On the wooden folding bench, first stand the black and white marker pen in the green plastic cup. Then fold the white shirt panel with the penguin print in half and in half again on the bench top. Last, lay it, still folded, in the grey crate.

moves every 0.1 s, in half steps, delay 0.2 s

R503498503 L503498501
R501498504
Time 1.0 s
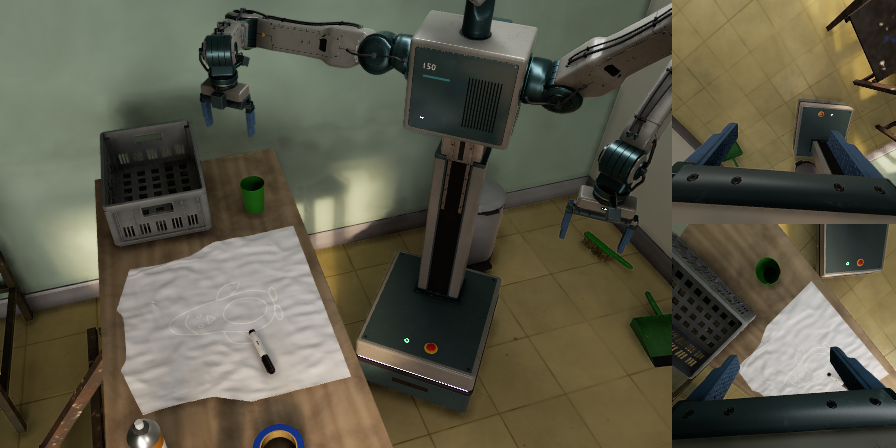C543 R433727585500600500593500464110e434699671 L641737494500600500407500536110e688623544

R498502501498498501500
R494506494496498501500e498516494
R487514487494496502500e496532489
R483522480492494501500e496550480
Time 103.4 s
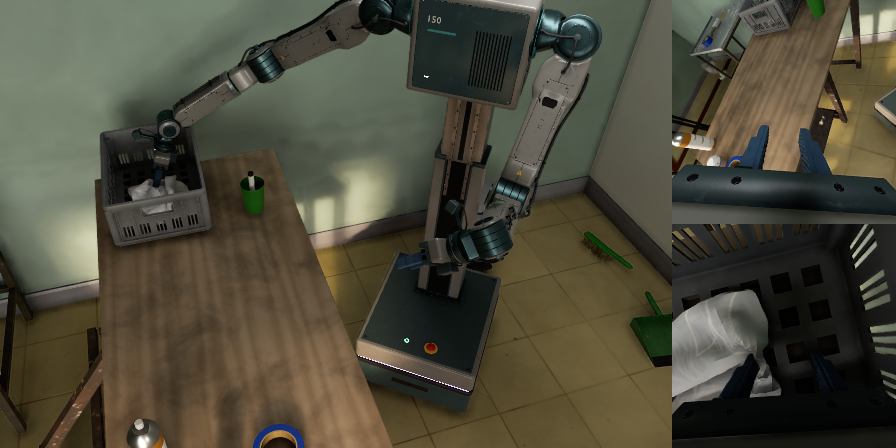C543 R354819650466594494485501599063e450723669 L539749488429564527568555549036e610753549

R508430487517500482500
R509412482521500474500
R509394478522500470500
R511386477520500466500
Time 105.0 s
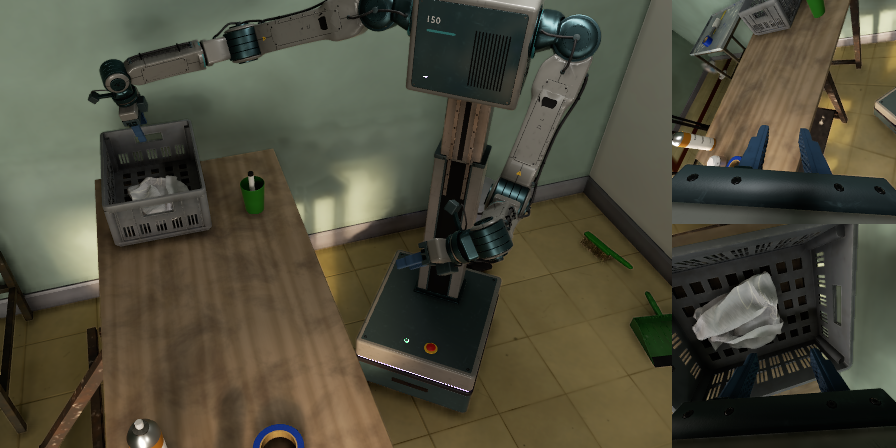C543 R357764638509597523483479596063e437703658 L539749488429564527568555549036e610753549

hold
hold
R507496502
hold
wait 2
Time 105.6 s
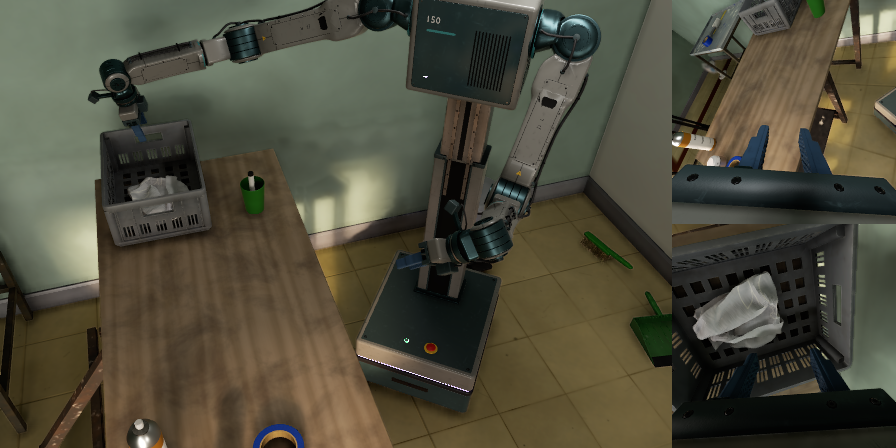C543 R357764638510597523483479596063e437703658 L539749488429564527568555549036e610753549

R508508497501510502500
R511520490499520503500
R516534484497532505500
R516540480496538508497
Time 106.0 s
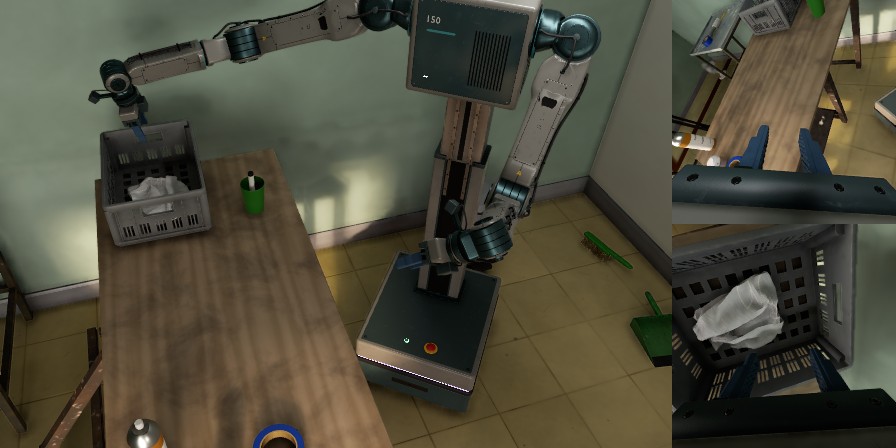C543 R358765638510597523486479597063e437703658 L539749488429564527568555549036e610753549

R518544479496542508500
R518544477496544508500
R518542477496544508500
R518540477496544508497
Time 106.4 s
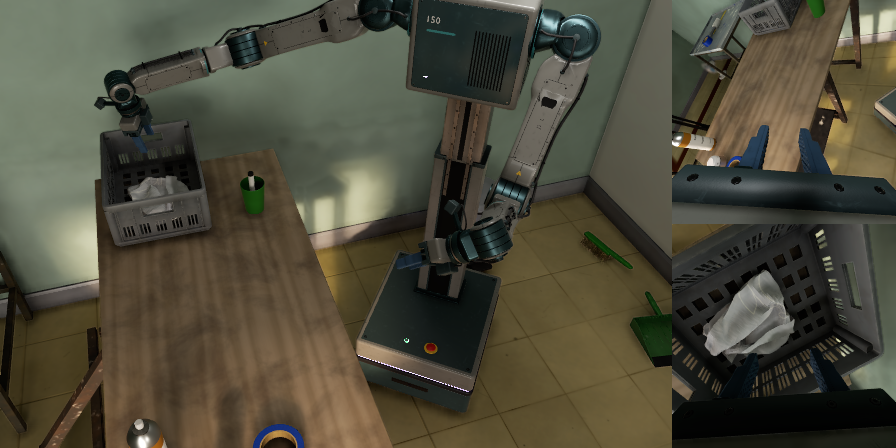C543 R360773634511598518510481598060e438706657 L539749488429564527568555549036e610753549

R518538477496544508500
R518538477496544508497
R518536477497542509500
R518534477497542509497
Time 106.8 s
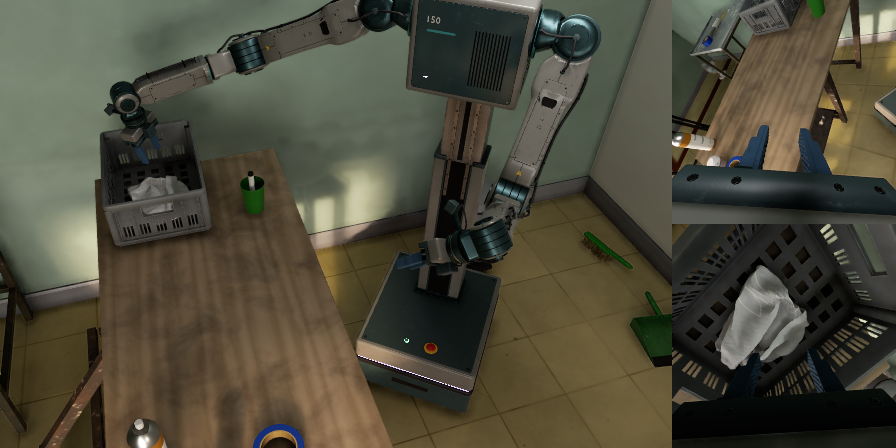C543 R362781629511599513537484591054e439710656 L539749488429564527568555549036e610753549

R518534477496542508500
R518532477496544508497
R515530476496544508500
R515528476496544508497
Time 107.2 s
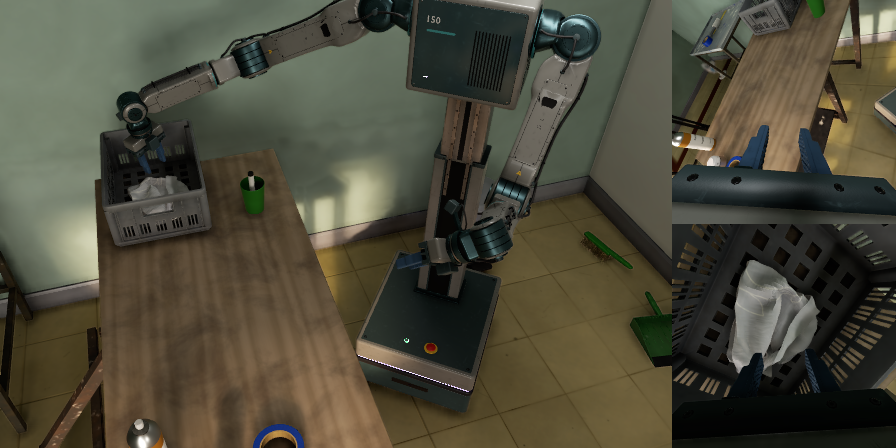C543 R365788625509599508561488579048e441714657 L539749488429564527568555549036e610753549

R515526476496542508500
R518528477496542508497
R516538480496542508500
R515550480496542508497
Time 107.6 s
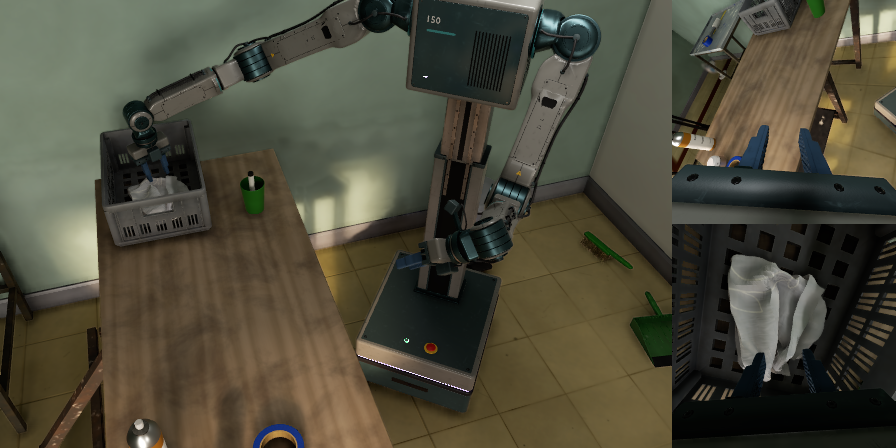C543 R367794620506600504580493560042e443717658 L539749488429564528568555549036e610753549

R512562485496538508500
R508566491497532505497
R505554496497522505500
R504534499499514503497
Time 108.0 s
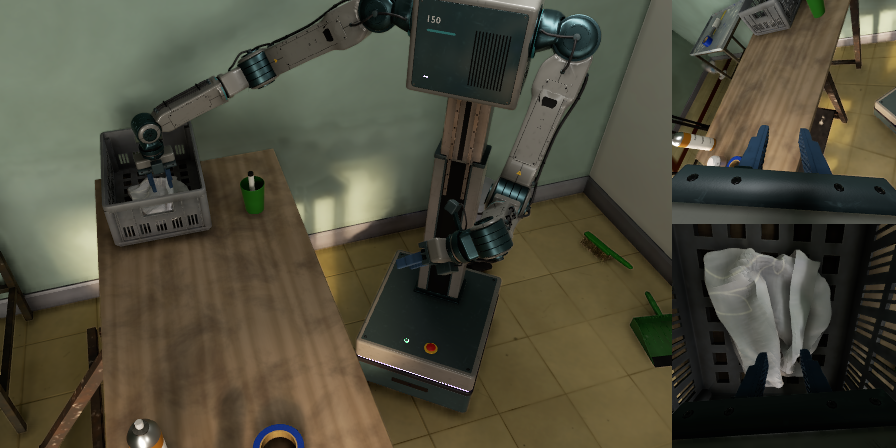C543 R369804617502600501592498538036e445721657 L539749488429564527568555549036e610753549

R504514501499506503500
R503502503501502502497
hold
R503496501500500500497
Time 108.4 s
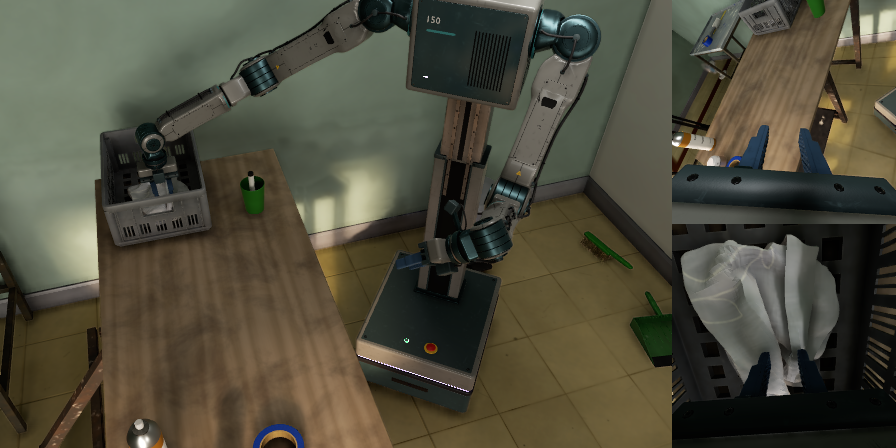C543 R369810617501600500595499530033e447725653 L539749488429564527568555549036e610753549

hold
R503496501500500500497
hold
R505496503500500500497
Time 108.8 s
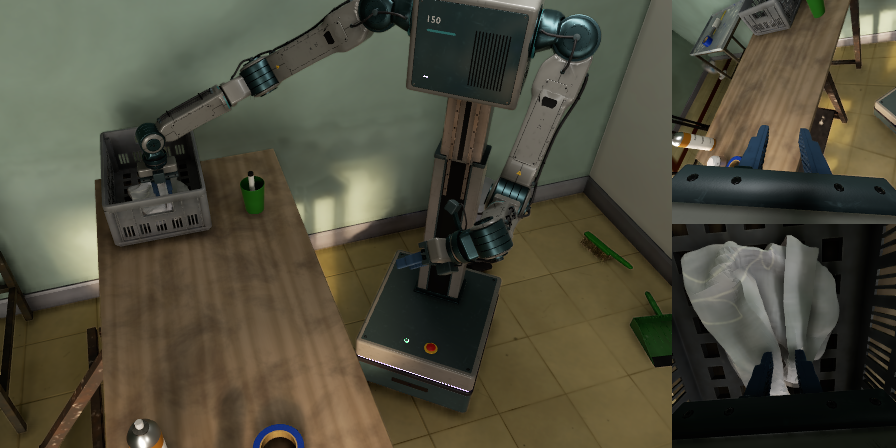C543 R369811617500600500595500530024e447725652 L539749488429564527568555549036e610753549

hold
R504494501500500500497
R503494501
R503496501500500500497
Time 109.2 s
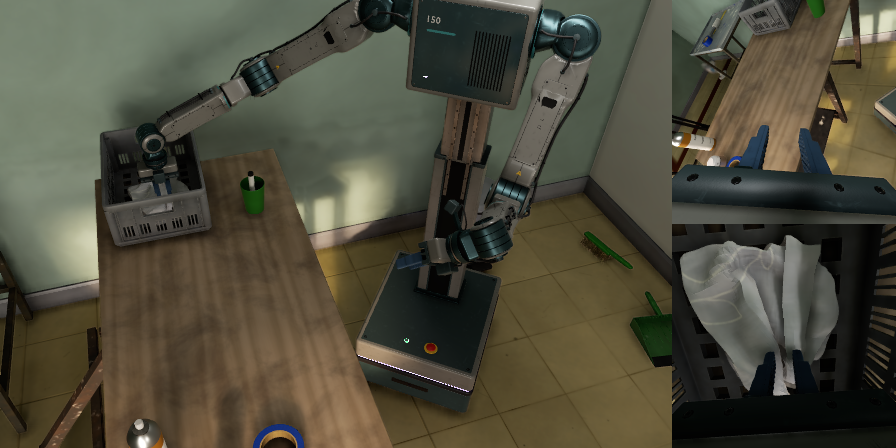C543 R369811617501600500595499530021e447725653 L539749488429564527568555549036e610753549

hold
R503496501500500500497
hold
R503496501498500501497
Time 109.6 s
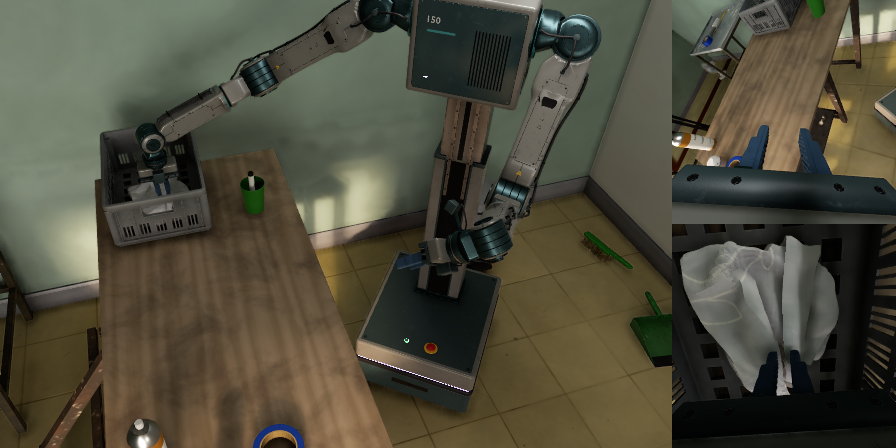C543 R369811617501600500595499530012e447725652 L539749488429564527568555549036e610753549

R504496501
hold
R503494501501500502500
hold
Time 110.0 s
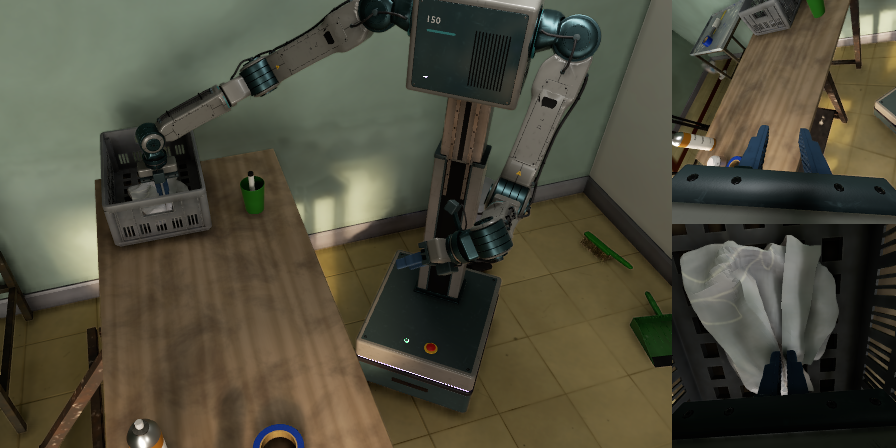C543 R369811617501600500595499530007e447725652 L539749488429564527568555549036e610753549

R503496501
R507502502
R511514503
R515524501
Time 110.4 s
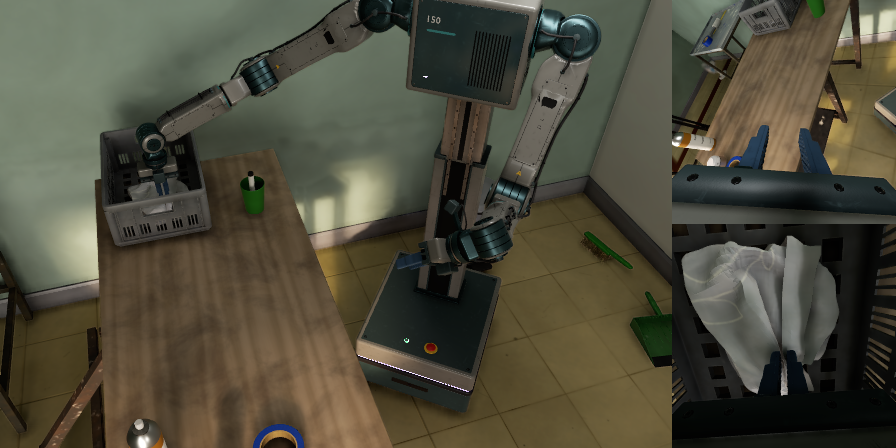C543 R369811617500600500595500530007e447725653 L539749488429564527568555549036e610753549

R515532499
R511532496
R508528497
R506522498
